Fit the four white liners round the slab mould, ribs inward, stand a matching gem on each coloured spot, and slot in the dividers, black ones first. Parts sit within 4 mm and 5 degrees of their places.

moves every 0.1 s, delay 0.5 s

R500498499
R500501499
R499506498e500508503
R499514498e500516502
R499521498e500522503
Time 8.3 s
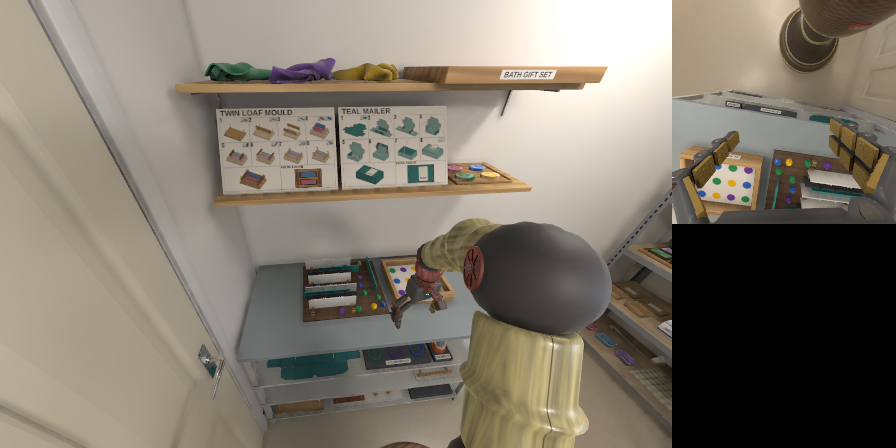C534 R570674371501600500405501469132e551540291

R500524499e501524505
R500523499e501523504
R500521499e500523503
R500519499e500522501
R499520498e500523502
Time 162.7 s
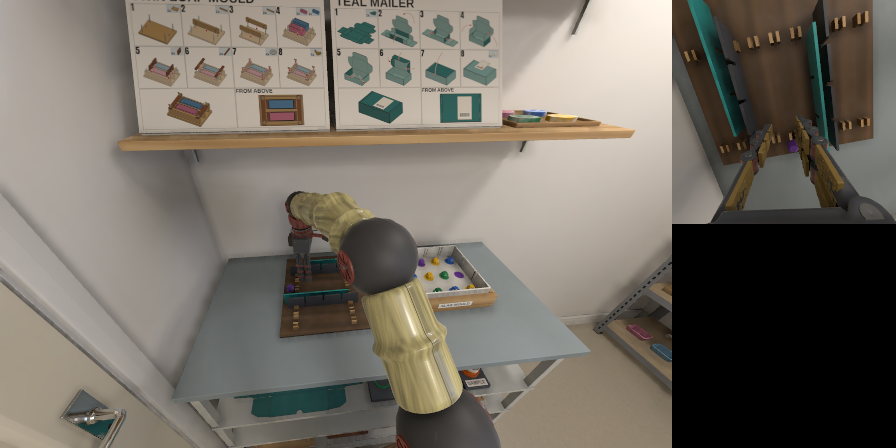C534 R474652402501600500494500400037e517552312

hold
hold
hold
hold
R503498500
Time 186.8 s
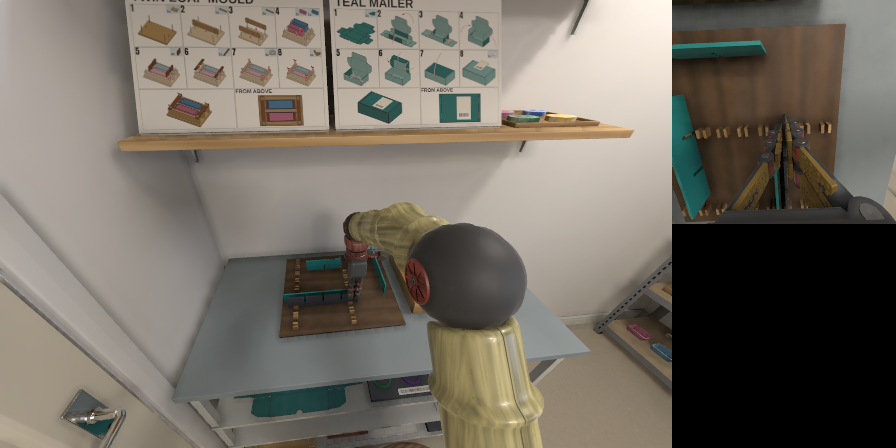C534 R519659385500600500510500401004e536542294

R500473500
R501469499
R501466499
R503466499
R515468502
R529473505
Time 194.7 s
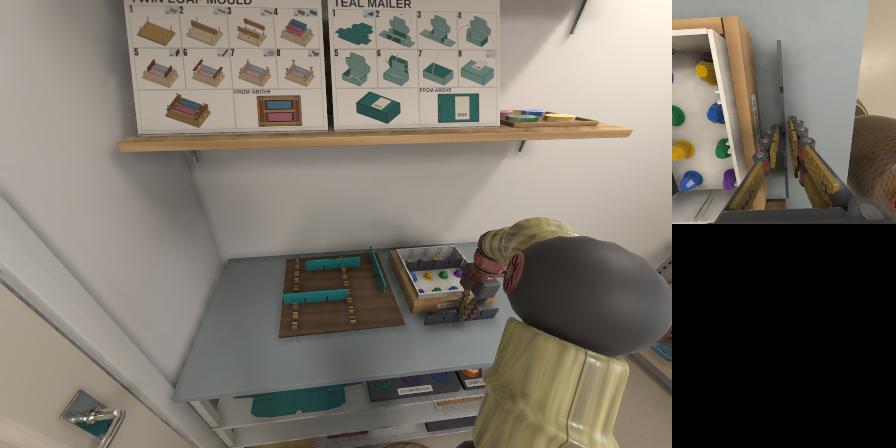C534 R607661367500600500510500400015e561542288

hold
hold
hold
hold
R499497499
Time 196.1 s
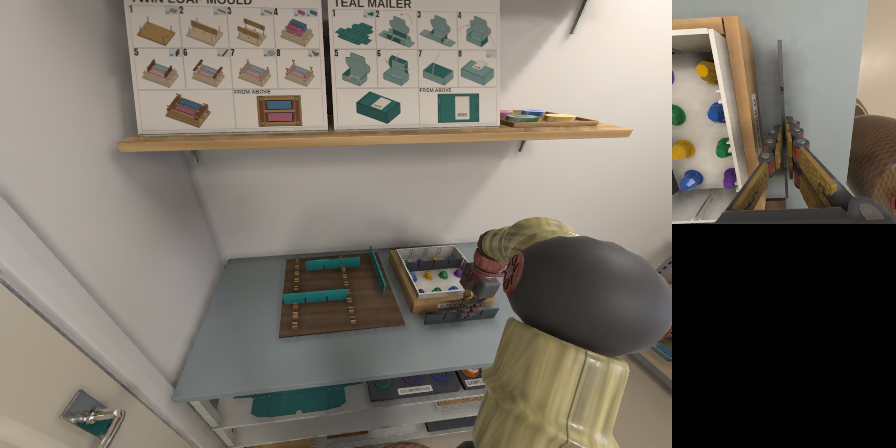C534 R606661367500600500510500400004e560541287

R498456505
R497469522500499500500
R495485540500499501500
R494497553
R493502555500500502500
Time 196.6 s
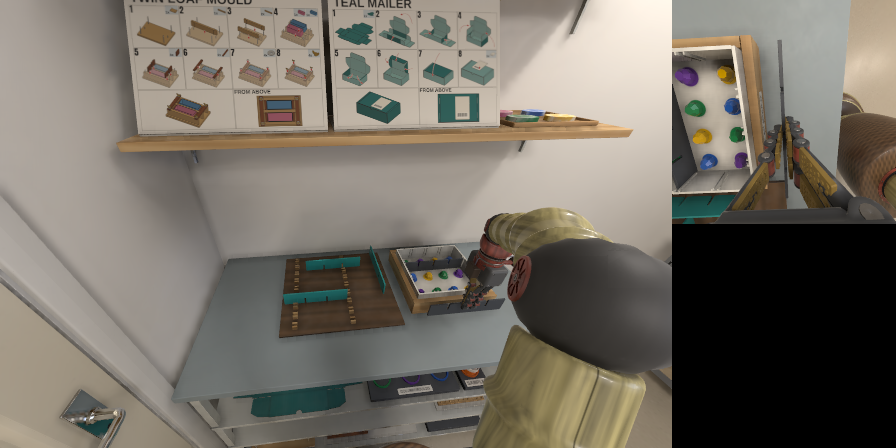C534 R607646367500600500510500400004e558539283

R493502549501500502500
R494500540501500502500
R496499529501500502500
R497499519501500502500
R498500509
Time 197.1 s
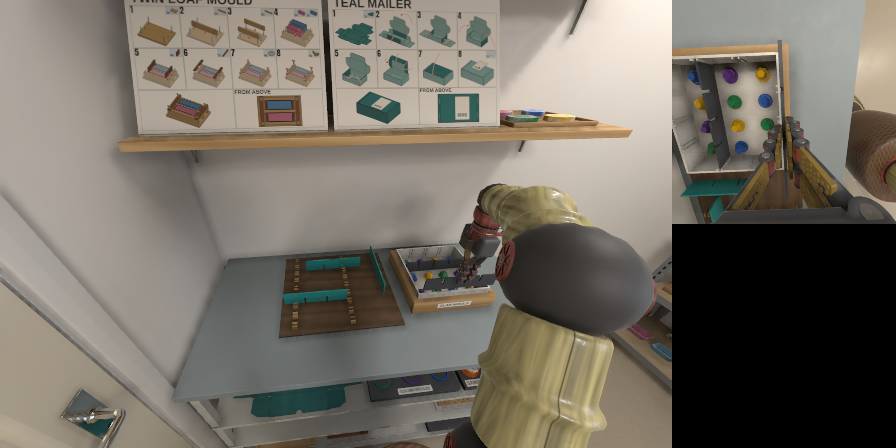C534 R605636384499600499510499401004e560540291

hold
hold
hold
R499505499
R499511500
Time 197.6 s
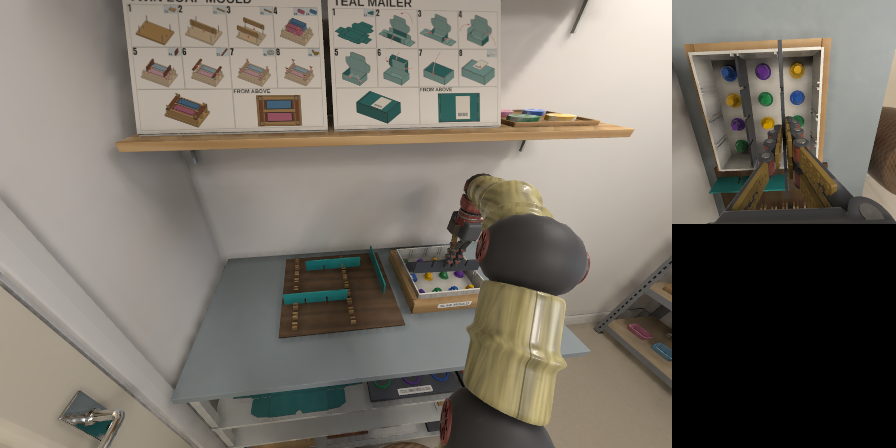C534 R603637401496600499510499401004e564547306

R499511500
R500506499
R501502498
R501501499
R501503499
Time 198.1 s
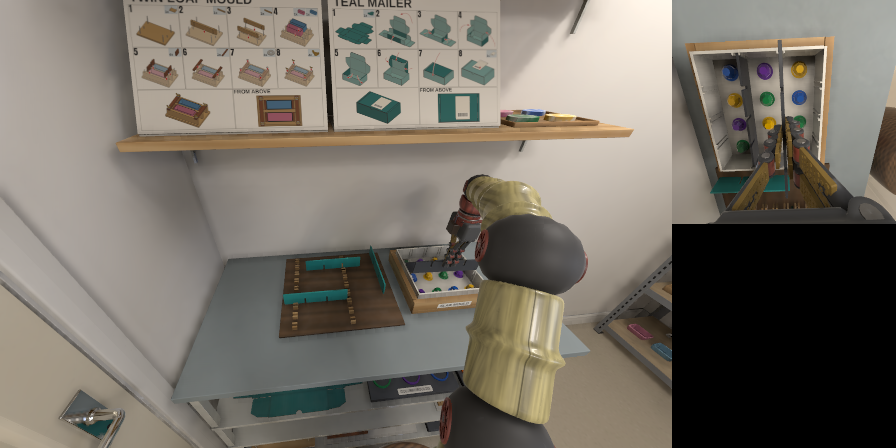C534 R603639401496600499510500401004e565548307

R499508499501500499500
R498512499501500497500
R497515498501500495500
R497518498
R498519499500500498500
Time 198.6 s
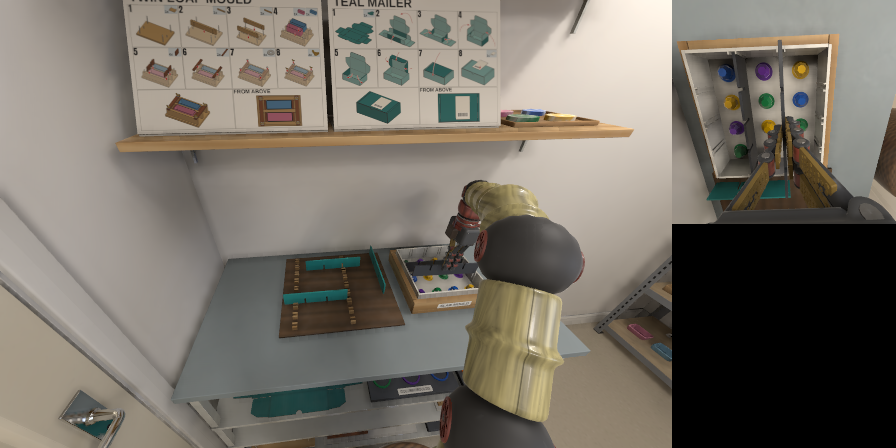C534 R603642402496600499510500401004e565549308

R500515499
R500511499
hold
R499500498
hold
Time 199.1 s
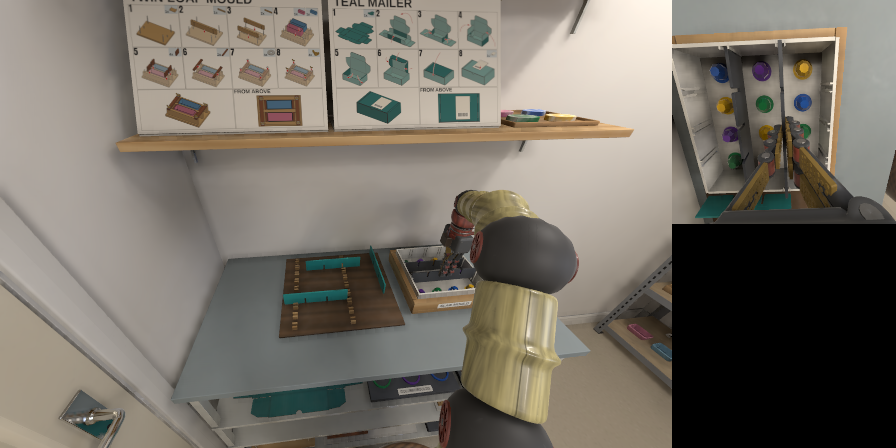C534 R602651402500600500511500401004e564549309

hold
R500498499500500500510
hold
hold
hold
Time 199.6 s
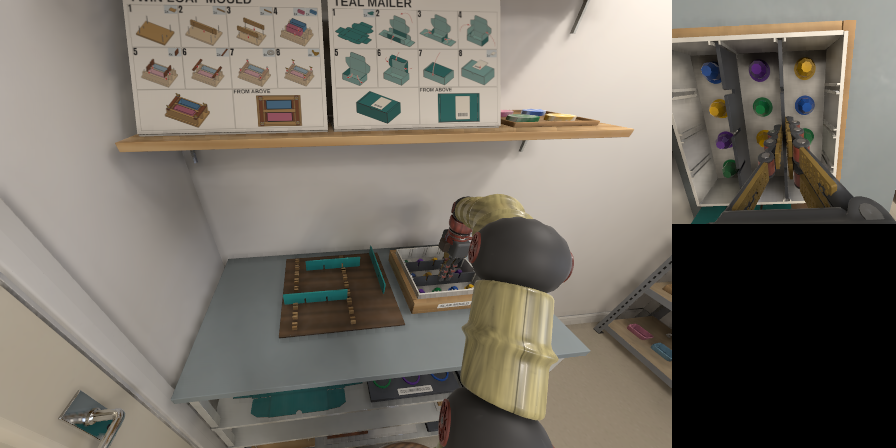C534 R602655401501600500511500401004e564550310

hold
R499498499
R499497499
R499492499
R499486499
R500479499
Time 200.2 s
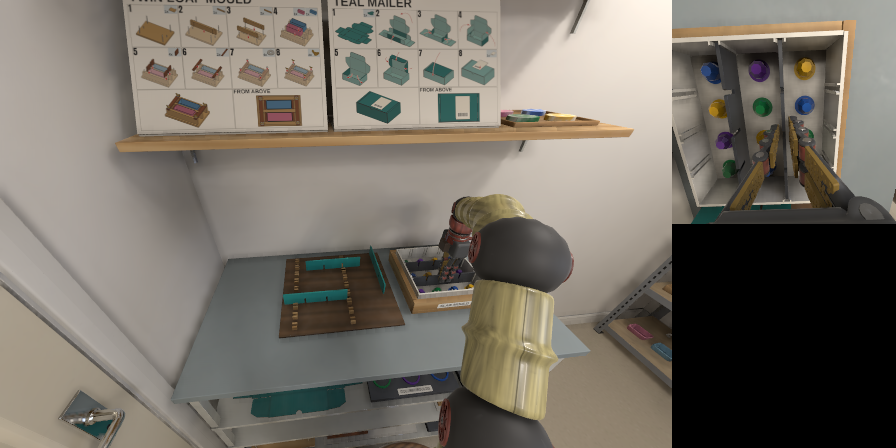C534 R602655401501600500511500401016e564550310

R497475498500500500503
R484474496
R466477494500500501500
R449487492
R440496491
R435503490
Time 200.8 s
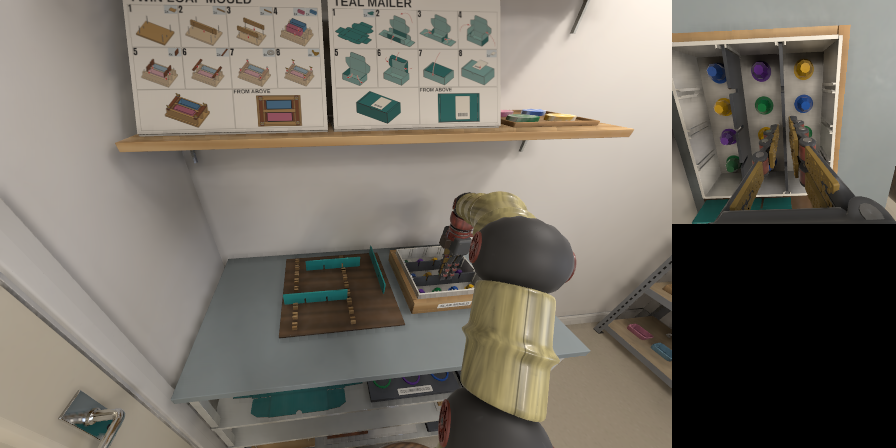C534 R602651402501600500511500401016e564549309

R435503490
R435503489
R435503489
R434503490499501501500
R435503490
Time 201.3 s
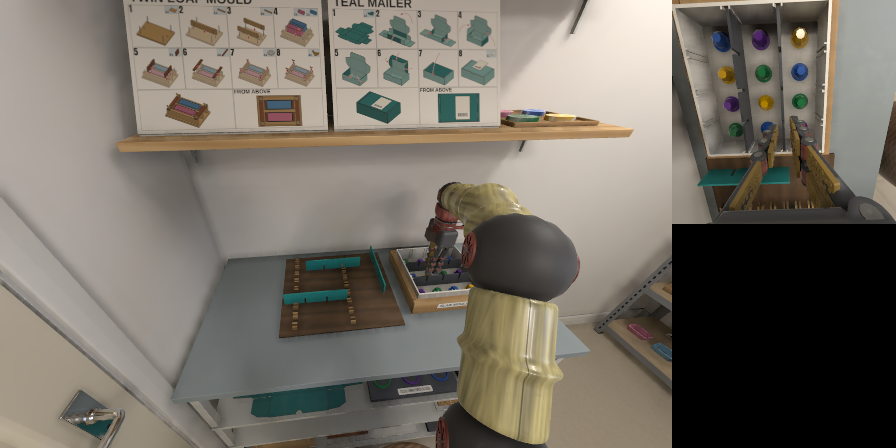C534 R584643399500600500510500401019e556544302

R435503490
R435503490
R434502490
R435503490500500501500
R435504490
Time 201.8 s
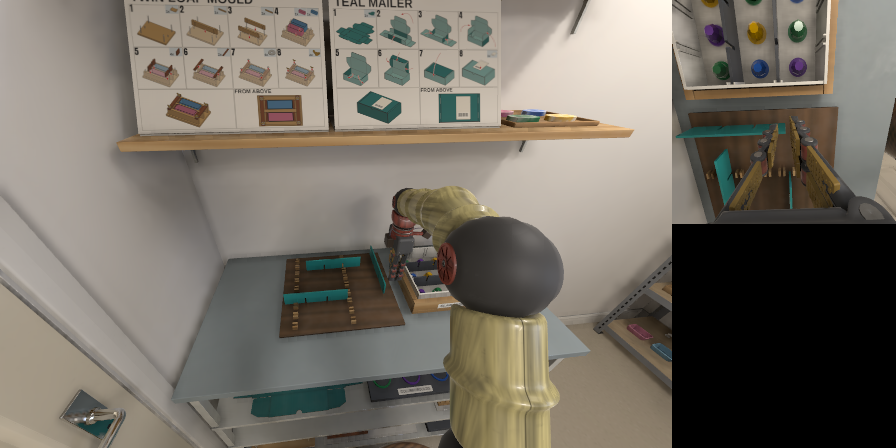C534 R551645395501600500510500401019e545541296

R436504490
R442503491
R450502493
R464501495
R476500496
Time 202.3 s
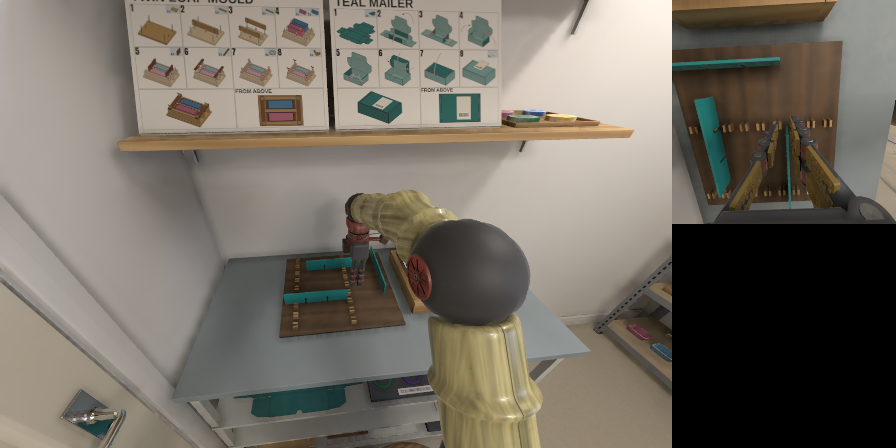C534 R517647390501600500510500400019e536541294

R489499498
hold
hold
hold
hold
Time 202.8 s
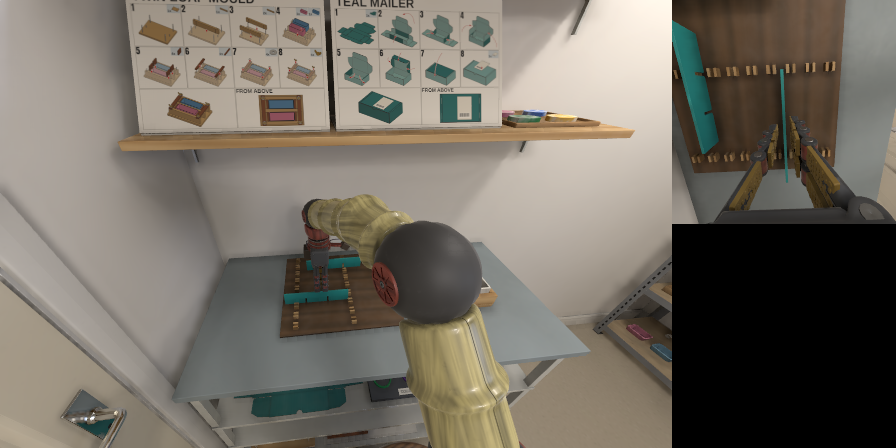C534 R490649386501600500510500400019e527543296

hold
R503499500
hold
hold
hold
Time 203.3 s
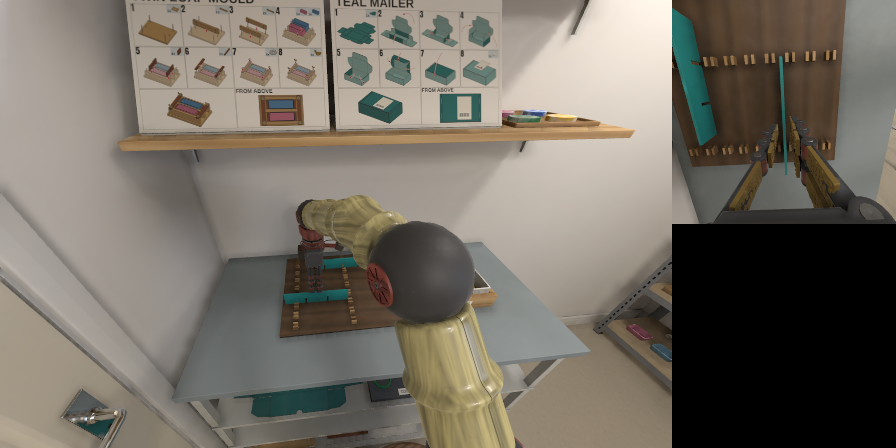C534 R487649386500600500510500400019e526543296

R501508500
R501518500
R501522499
R501517499500500500481
R501509499
R501504499
hold
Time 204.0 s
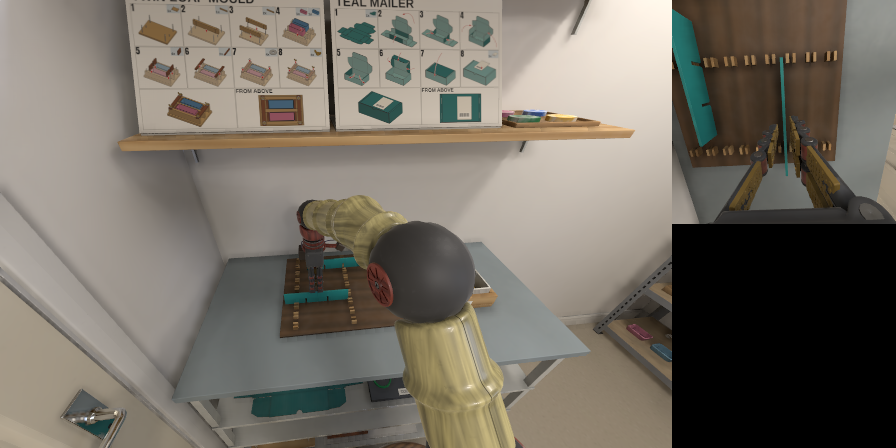C534 R487650387500600500510500400019e526543297

hold
hold
hold
hold
hold
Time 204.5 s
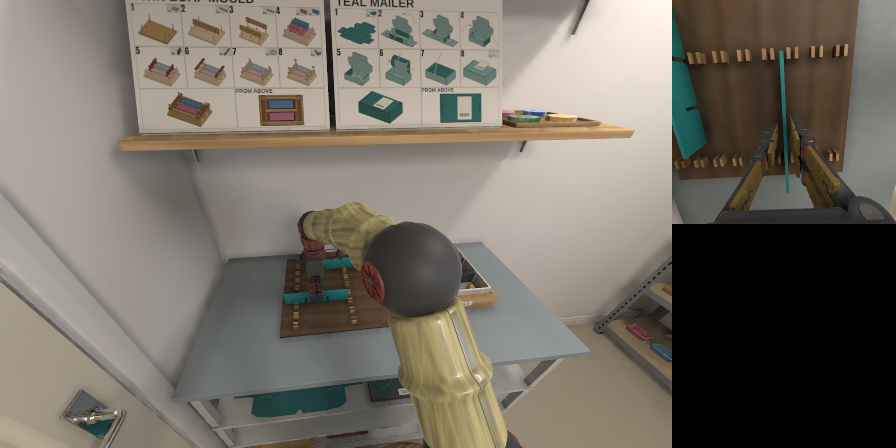C534 R487659386500600500510500400019e525545299

R502488499
R502477499
R501464500
R502457499
R509453502500503500500
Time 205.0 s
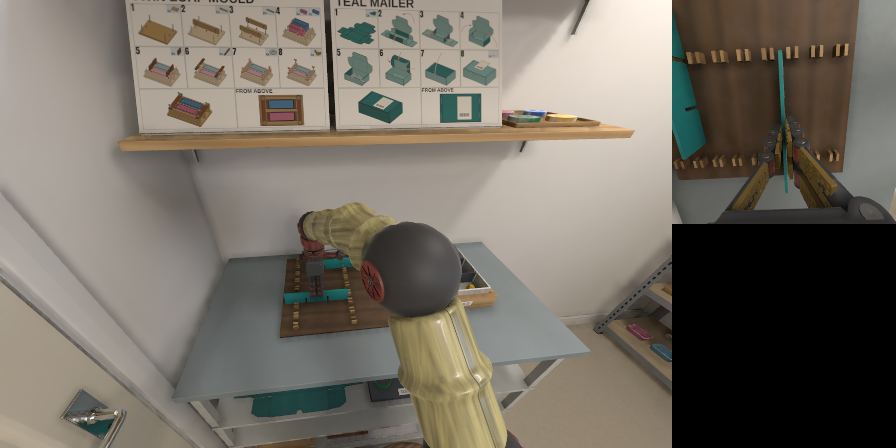C534 R487659386500600500510500400004e525545299

R521458504500509500500
R540473509500517500500
R557489513500525500500
R566499515499529500500
R567501515499530499500
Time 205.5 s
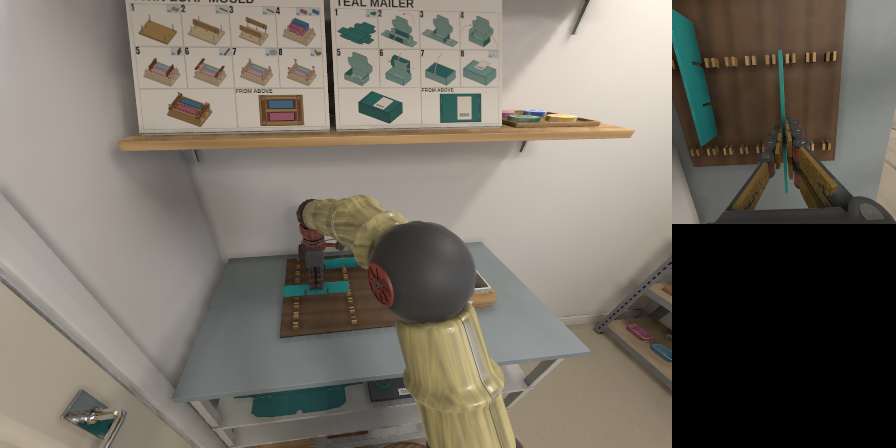C534 R487649386500600500510500400004e527542295

R566501515500529499500
R566500515500529499500
R566500515500530499500
R566500515500530498500
R566500515500529498500
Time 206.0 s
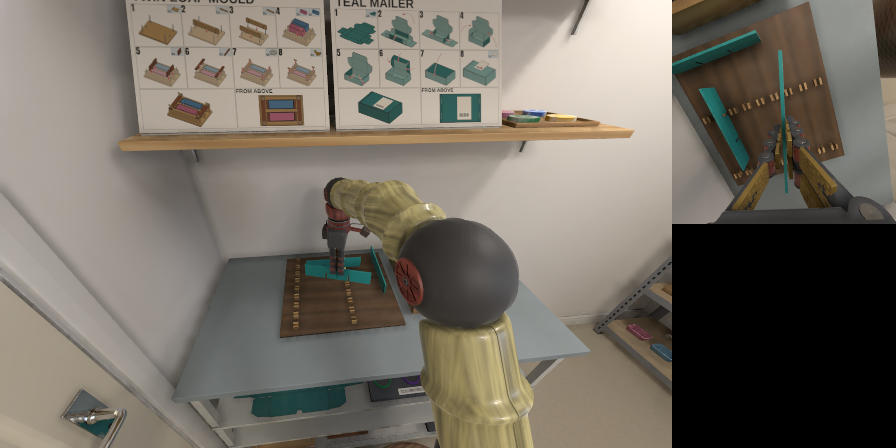C534 R508635391499600500477500403004e534540293

R566500515501529499500
R566500515501530499500
R565501515502529499500
R559500514502527499500
R550500511503523500500
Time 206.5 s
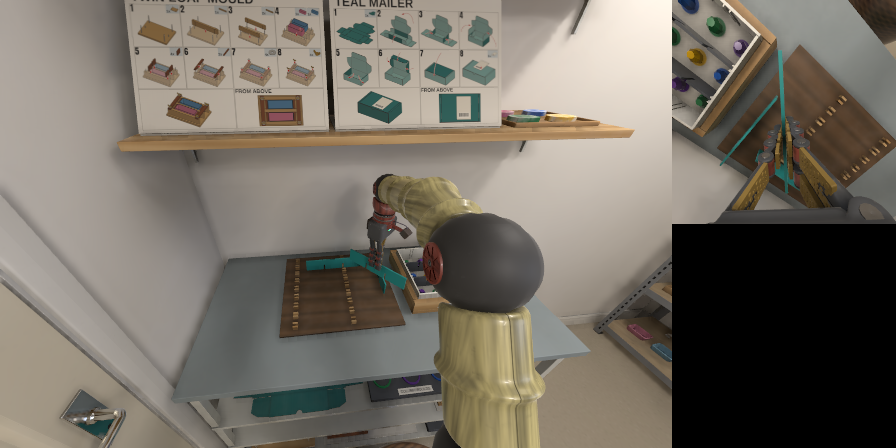C534 R542636399499600500430499428004e543541298

R536499508503517499500
R523499505503511499500
R511498502502506499500
hold
hold
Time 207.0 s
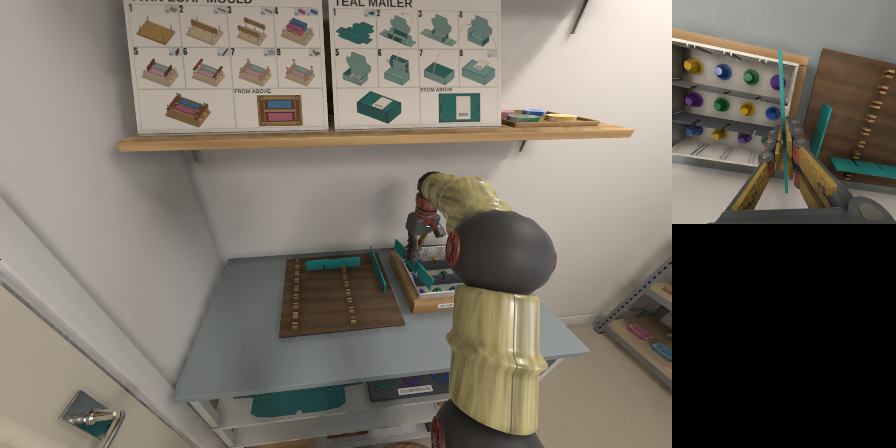C534 R575637407499600502404499472004e554545305

hold
hold
hold
R497498498
hold
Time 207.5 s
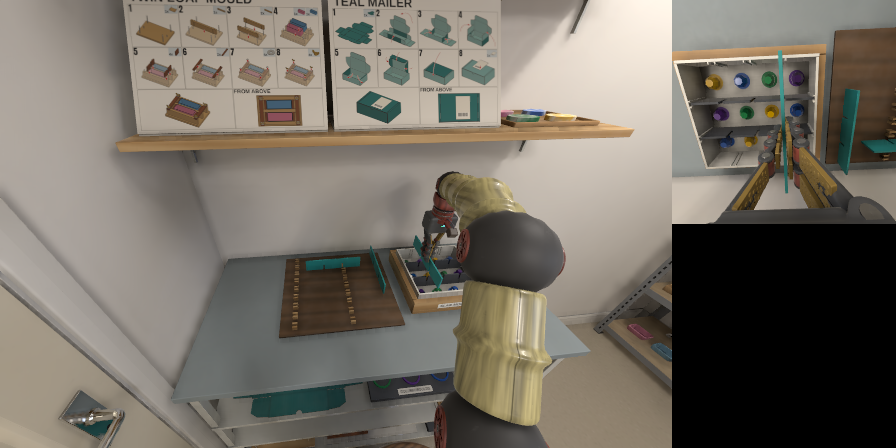C534 R587637409500600505400500490004e558546307

hold
hold
hold
R500504499
R500510499
R500511499
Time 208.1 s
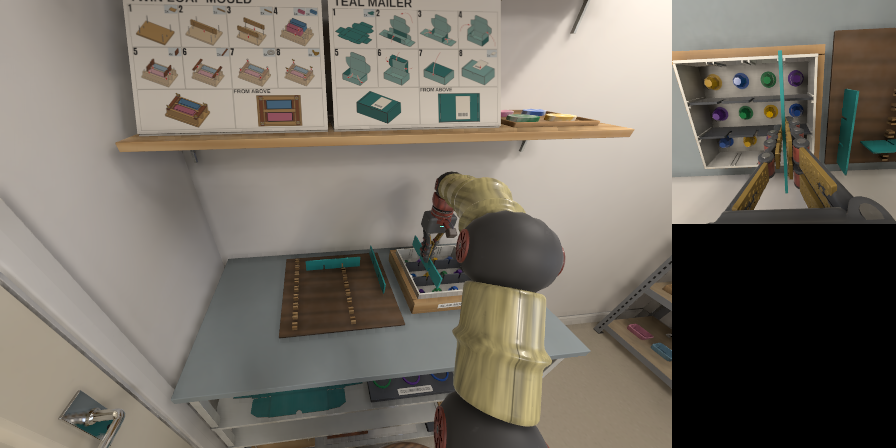C534 R586637409500600505401500490004e557546307

R500506499
R500502498
R499501496
R499503497
R499507499499500500500
R500512501497500499500
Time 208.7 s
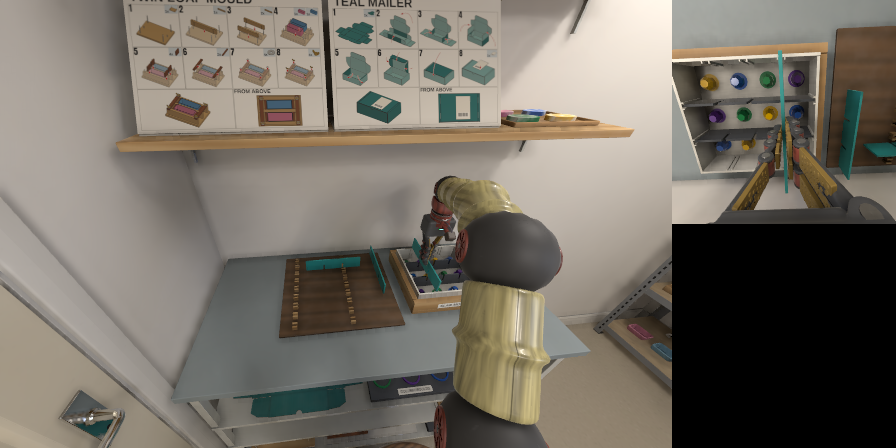C534 R586641409500600505401500490004e558547308

R500516502495500499500
R499519501
R499519499
R500515498
R500509498
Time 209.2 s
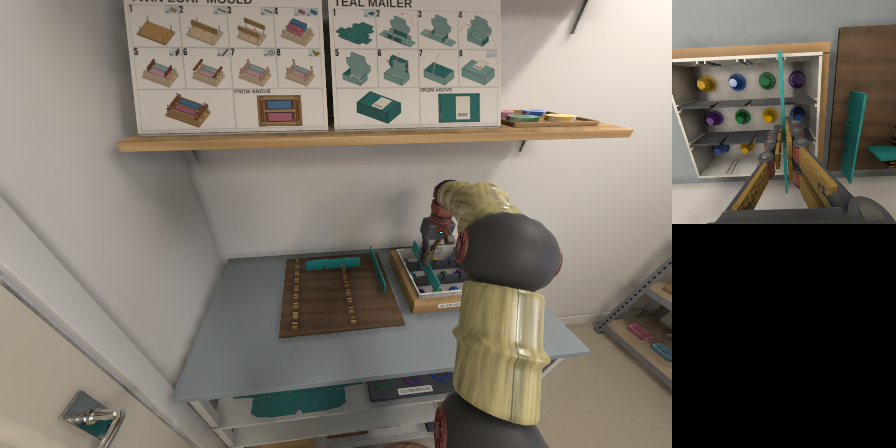C534 R586644409500600505401500490004e558547309

R500504499
hold
hold
hold
R499499499500500500510
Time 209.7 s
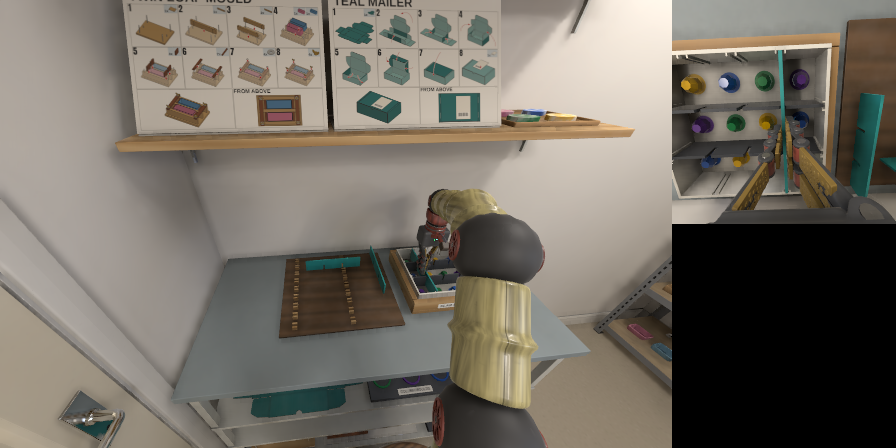C534 R586654409501600500401501490004e559551313

hold
hold
hold
hold
hold
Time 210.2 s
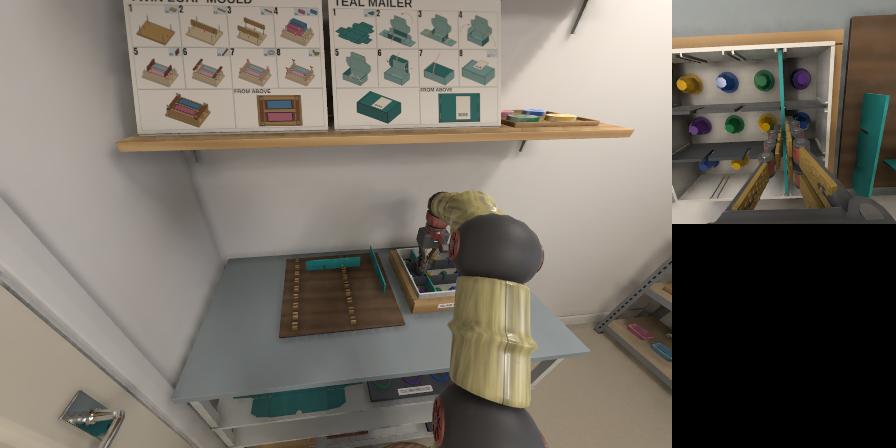C534 R586655410501600501401501490004e559551314

R500496498
R500492498
R500487499
R499480499
R497474499500501500503
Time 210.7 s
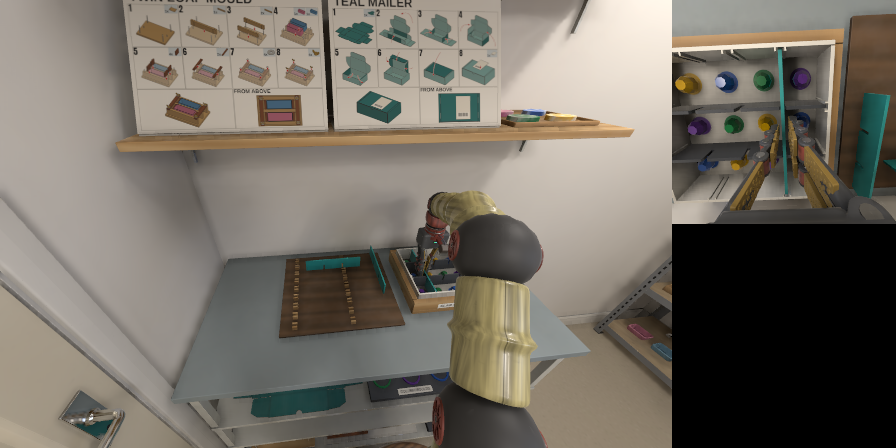C534 R586655410500600500401500490016e559551314

R486473501500507500500
R471477504499514501500
R454488509499523500500
R443498512499529500500
R438504512500532500500
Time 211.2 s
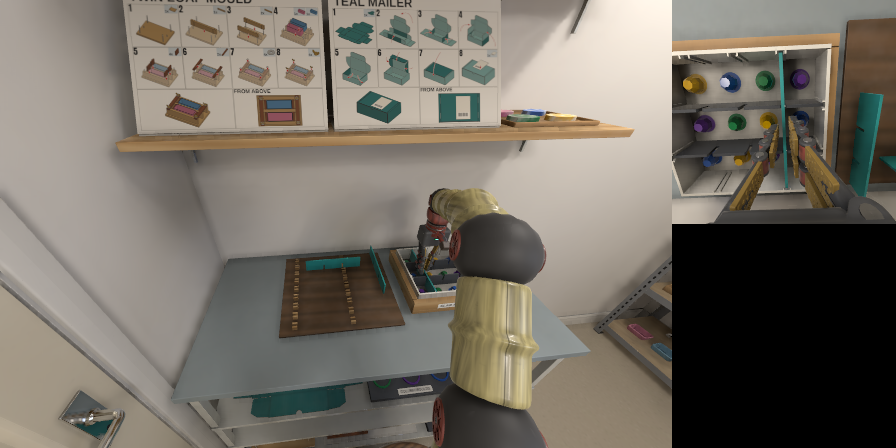C534 R586651409500600500401501490016e559550313

R437504511500533500500
R437504510500533500500
R437504511500533501500
R438504512500533501500
R438504512500533501500
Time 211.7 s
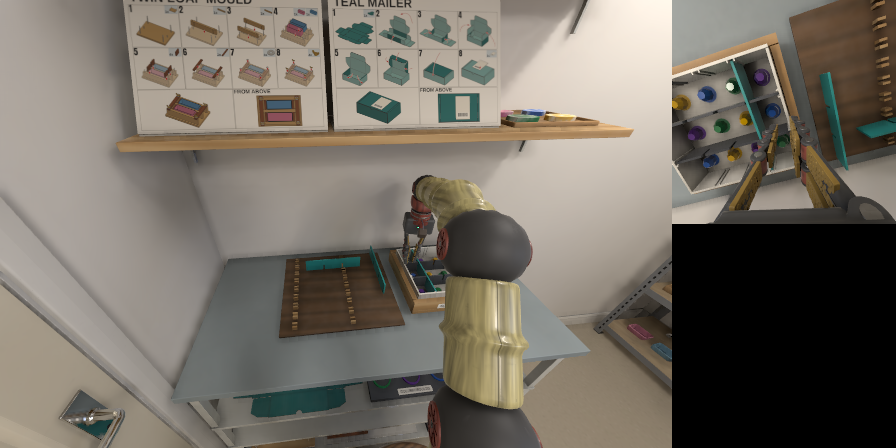C534 R573643413500600500401500514019e552549313

R438505511500533501500
R439505511501532500500
R444504511501530500500
R451502509500526501500
R464501506500520501500
